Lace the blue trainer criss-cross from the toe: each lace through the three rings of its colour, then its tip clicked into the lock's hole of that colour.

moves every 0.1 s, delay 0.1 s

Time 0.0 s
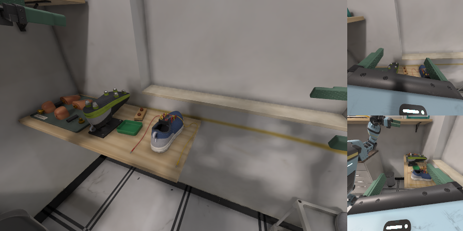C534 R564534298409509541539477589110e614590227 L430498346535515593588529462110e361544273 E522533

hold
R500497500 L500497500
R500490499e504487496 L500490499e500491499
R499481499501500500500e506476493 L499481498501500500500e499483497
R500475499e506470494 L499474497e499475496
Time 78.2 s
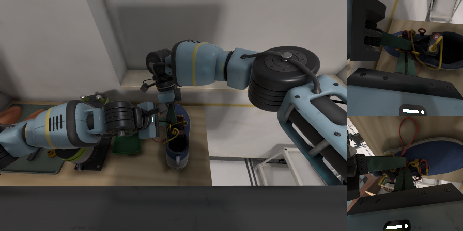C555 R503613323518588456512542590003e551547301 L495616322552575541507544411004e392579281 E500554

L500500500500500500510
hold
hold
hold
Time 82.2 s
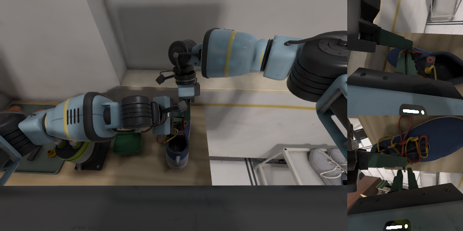C555 R515607323509591459508541591014e570541302 L507609323551574544499552415004e403577289 E500554

R502500500502501505500
R505500500503502509500 L500500500498500501500
R507500499505503514500 L499500499495500502500
R508499499506504516500 L499501498492500502500
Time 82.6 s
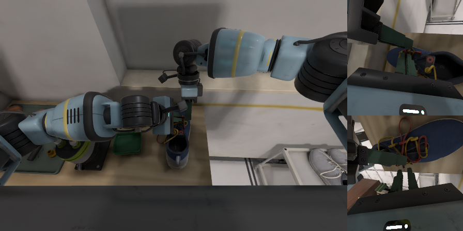C555 R517607323499593462506538592014e581541300 L507609322551575543498550414004e403576290 E500554

R508498499506504517500 L498501497489500503500
R508499499506504517500 L497501496487501505500
R508499499506504517500 L497501496487501505500
R508498499506504517500 L497501496487501504500
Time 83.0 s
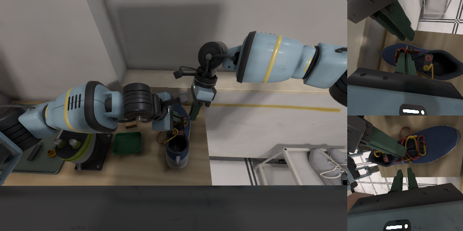C555 R520606323474592473503529596014e599544294 L506609321546584529495535406004e406573292 E500554

R508497499506504517500 L496501496486500504500
R507498499506504517500 L496500496486500505500
R506499499506504517500e530511479 L497500496487501505500
R504499498507504516500 L497500495487501505500e508492507
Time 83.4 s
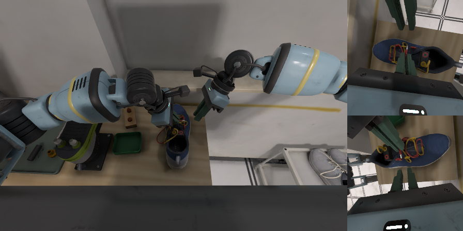C555 R523605322449585484502520598014e613549285 L504609319540591511493515401004e409570295 E500554

R502500497508505513500 L497500495486501504500
R499502495511505510500 L497500496486500504500
R495504493514506506500 L497500496487500505500
R492507491516506503500 L498500496488501505500
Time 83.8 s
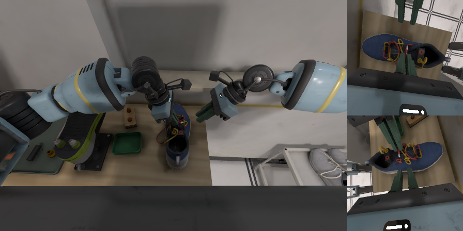C555 R524606320435576501507505600014e622552276 L503609317534594491492494401004e413567297 E500554

R490507490517506502500 L497501496489501504500
R490506490515505502500 L498503497492500502500
R492504492511504502500 L499504499496500501500
R494502495507503502500e501503498 L500504500
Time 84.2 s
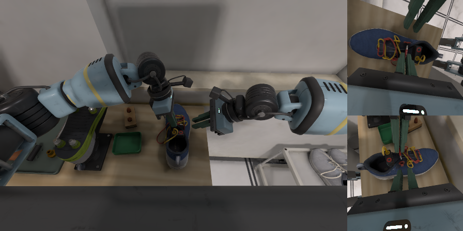C555 R520608316434571523515482597014e625554273 L502610316529593478492479402004e416568298 E500554

hold
hold
hold
hold
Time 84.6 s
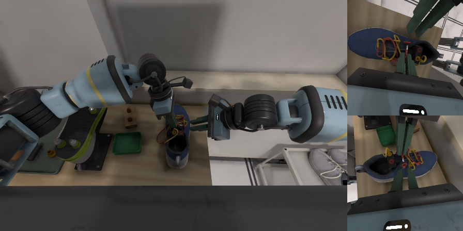C555 R518609316433569528517478596014e625554273 L502611316528593477491479403004e416568298 E500554

hold
R500501501 L501501500501499501500
R499502501 L502501500501499502500
R498503501500500499500 L502501500
R498504501 L501501500501500501500
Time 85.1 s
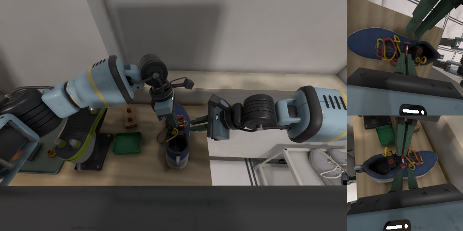C555 R518610316434570527517478596014e624554274 L503611316527594478493480402004e417568298 E500554

R498504501 L501501500
R498504501501500500500 L503501500
R497504501 L506501500
R497504501 L507502499
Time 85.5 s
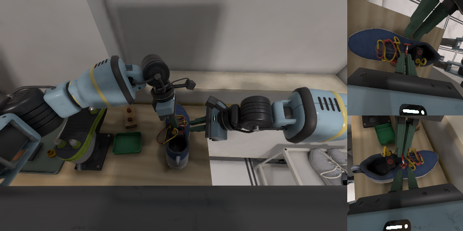C555 R517612317434570528517477596014e623556275 L504612316527594479493480402004e419568298 E500554

R497504501500500499500 L508502499
R498504501 L508501499
R498503501 L506501499
R499502501 L504501499
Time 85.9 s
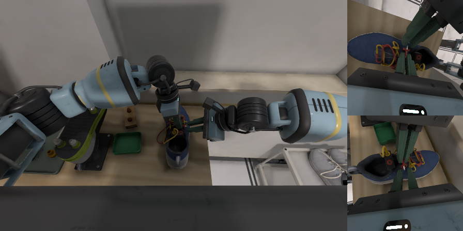C555 R516613317435570528517477596014e622557276 L507612315526594479493480402004e421568299 E500554

hold
L501500500
R500500500500500500486
hold
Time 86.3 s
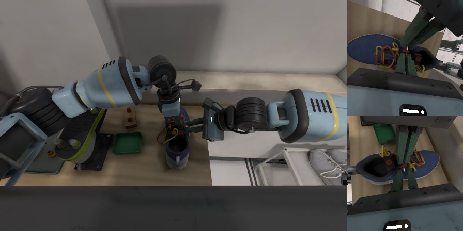C555 R516613317435570528517477596006e622557276 L508612315526594479493480402004e422568299 E500554

hold
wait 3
L500500500500500500510
hold
hold
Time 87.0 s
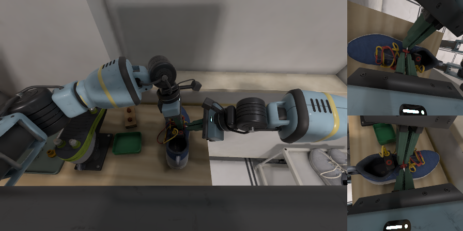C555 R516613317435570528517477596003e622557276 L508612315526594479493480402014e422568299 E500554

hold
R502500500 L500498500
R504501500 L499495501
R508501500 L497490501
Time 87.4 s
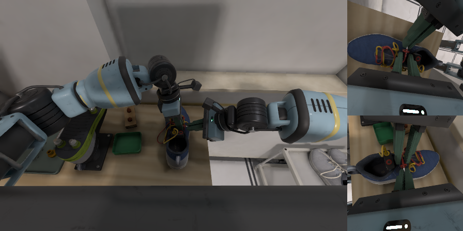C555 R517613317435570528517477596003e622557276 L507611315527594479493481402014e422567299 E500554

R511502499 L495486500500500498500
R513501497500502500500 L495483498501499495500
R514498494500504500500 L496484494502498490500
R514495491500506500500 L497485490502498487500
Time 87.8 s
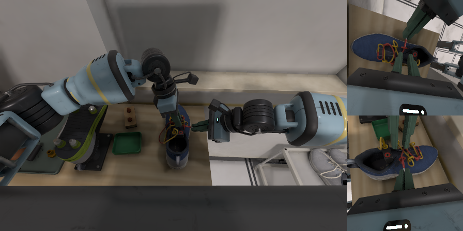C555 R522613316436570530519477595003e626557271 L506605314534592481493483402014e416567298 E500554

R514495491500507500500 L496486489503498486500
R517487490499505499500 L496485490503498486500
R520474489 L496485489503497486500
R522465488498499498500e517473479 L496485489503497486500
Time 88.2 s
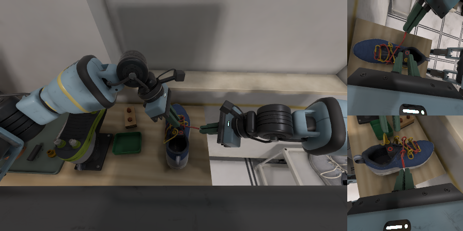C555 R529607311438571534526477594003e633554263 L504598310554583487493488401014e404570292 E500554

R522462488497498498500 L496485489503498486500
R522462488496499498500 L496485490503498486500
R522463488496499498500 L496485490502498486500
R522462489497498498500 L496484489502498486500
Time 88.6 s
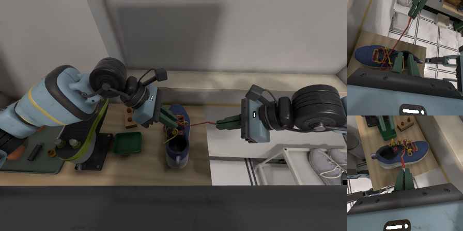C555 R539590305440574530524482595003e639544252 L502592305570571492495494400014e394575285 E500554

R522461489497498499500 L496484489503498486500
R518466489497498499500 L496484489503498486500
R514474492 L495484489503498486500
R505486496498499501500 L497489492502498489500
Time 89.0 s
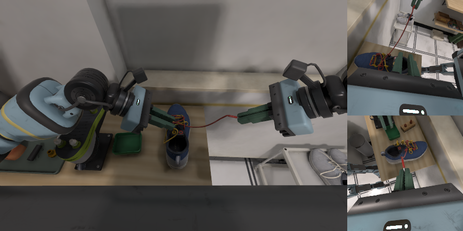C555 R547576300440576526522485596003e642540243 L500584300584554497497499400014e385578276 E500554

R493500499498498504500 L502497497
R482513501498496507500 L507503500
R473520501497494511500 L510506501
R468523501497493513500e491509522 L512507500
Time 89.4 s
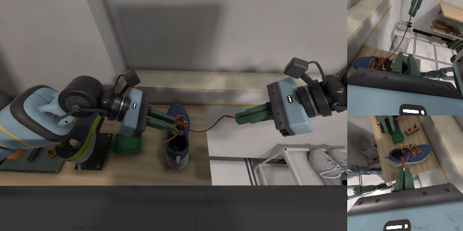C555 R540580300431570519517490598003e641543247 L502584299586551498498499400014e386580276 E500554

R466523500497493514500 L512507500
R467522500497494514500 L512507500
R468523500497494514500 L512507500
R472520501497494512500 L511506500
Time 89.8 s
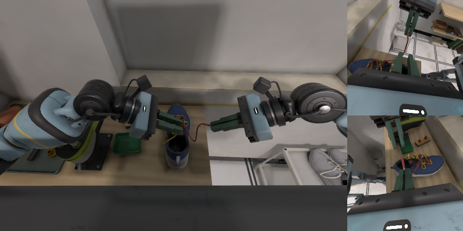C555 R526590301417555508508497600003e636550257 L508588299586551498498499400014e390583278 E500554

R478515500498495510500 L508505500
R486509500499497506500 L504503500
R494504500
hold
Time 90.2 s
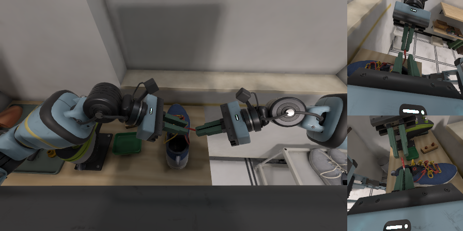C555 R519595301412547503503499600003e633556262 L510589299586551498498499400014e392584278 E500554

hold
L500500500
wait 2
L503501500
L506502500
L508504501501500501500
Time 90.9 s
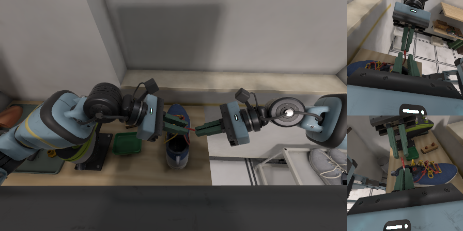C555 R519595301412547503503499600003e633556262 L511589299586551498498499400014e393584279 E500554

L510505501501500502500
L509505501
L506504500500500501500
L503502500
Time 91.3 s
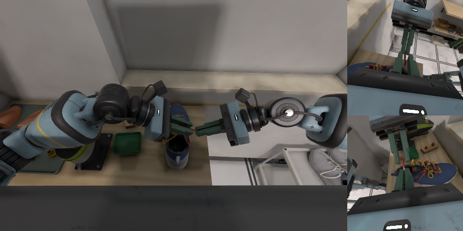C555 R519595301412547503503499600003e633556262 L514591300585552499498500400014e397585281 E500554

hold
L500500500
L500500500500500500486
hold
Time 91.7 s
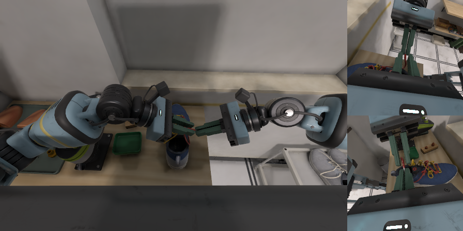C555 R519595301412547503503499600003e633556262 L515592300585553498498500400014e397585281 E500554

hold
hold
hold
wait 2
R500500500500500501511
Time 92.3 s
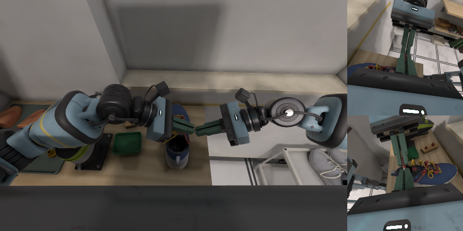C555 R519595301412547503503499600003e633556262 L515592300585553498498500400004e397585281 E500554

hold
R500500500500500500500
hold
R503499500
